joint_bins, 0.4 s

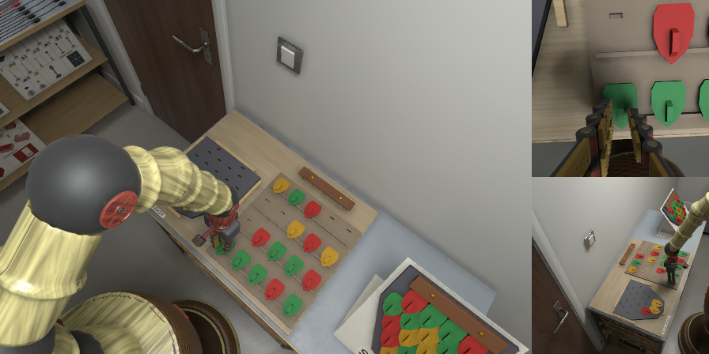R joints -5 12 38 111 1 26 4, 419 40 64, -12 0 -99, 0 -100 0, 20. Torso joints 254. Base. Camera 284 -223 1042, 36 29 -89, 65 -76 2

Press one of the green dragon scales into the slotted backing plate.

128 132 131 126 129 122 127 0 128 128 128 128
